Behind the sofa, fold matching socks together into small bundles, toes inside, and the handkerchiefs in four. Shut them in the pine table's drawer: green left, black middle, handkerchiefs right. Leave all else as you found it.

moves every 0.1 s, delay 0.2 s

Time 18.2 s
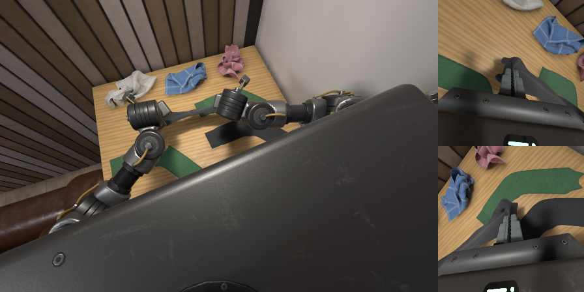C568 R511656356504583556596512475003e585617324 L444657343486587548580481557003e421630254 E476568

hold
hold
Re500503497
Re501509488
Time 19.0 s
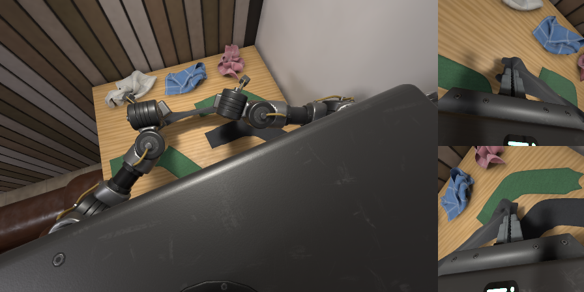C568 R511656356504583555596511475003e585621317 L444657343486587548580481557003e421630254 E476568

Re492516476
Re489515477
Re487515477
Re484514477
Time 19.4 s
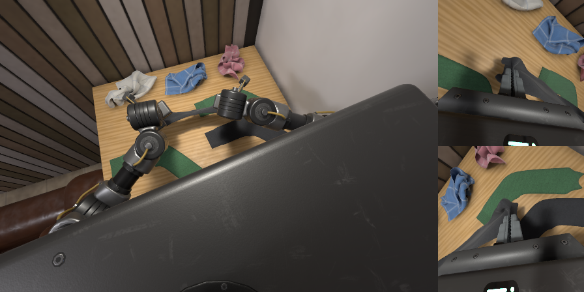C568 R511656356504583556596512475003e582628307 L444657343486587548580481557003e421630254 E476568

Re484512480
hold
hold
hold
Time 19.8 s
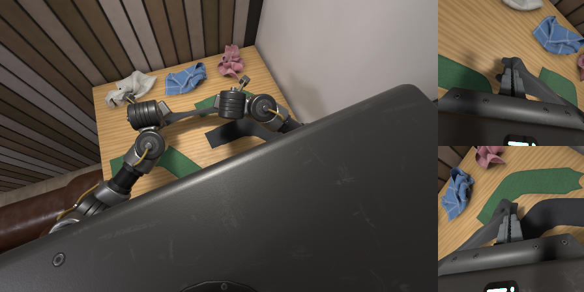C568 R511657356504583556596512475003e576633300 L444657344486587548580481557003e421630254 E476568

hold
hold
hold
hold
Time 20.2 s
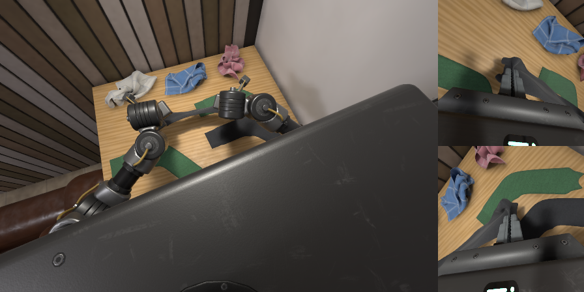C568 R511657356504583556596512475003e576633300 L444657343486587548580481557003e421630254 E476568

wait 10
R504499502500498502500 L503499500500499498500
R509498505499496504500 L507497500501498497500
R516497508499494506500 L513496499502497495500
R519496509499493507500 L516495499502497494500
R518495509500494507500 L515495499502498494500
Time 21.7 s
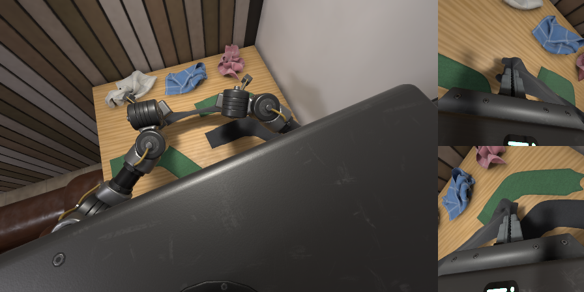C568 R514656358498584554597516479003e579634293 L447656343489587549578477559003e423630254 E476568

R514496507500496505500 L511496499502498495500
R509498504
L501500500
R501499502501500500500 L500500501
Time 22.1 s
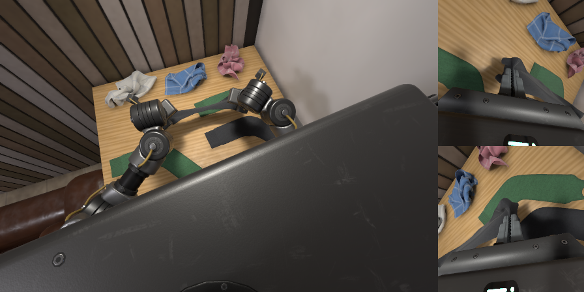C568 R520655361488584553596523485003e571639278 L451655343493586550574471560003e426631254 E476568

hold
hold
B500500498
B500500488
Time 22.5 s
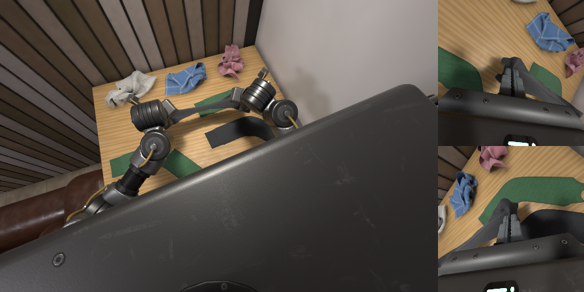C568 R520655361488584554596523486003e572639278 L451655343493586550574471560003e426631254 E476568

B500500471
R502501500 L502500501 B500500455
R503501500 B500500443
R503500499 B500500436
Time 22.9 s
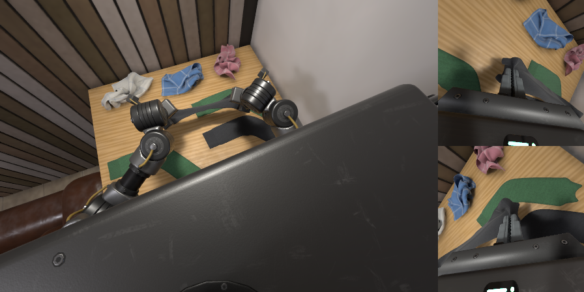C568 R521655361488584554596523485003e575639277 L452655343493586550574471560003e428631255 E476568

B500500435
L500500499 B500500440
B500500450
B500500464
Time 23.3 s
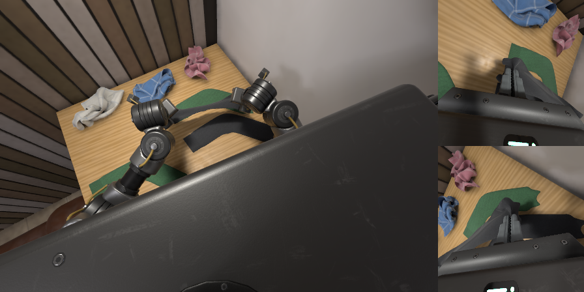C568 R521655361488584554596523486003e573639276 L451655344493586550574471560003e427631256 E476568

R499500500 L499500500 B500500481
L498500499
R498499500
hold
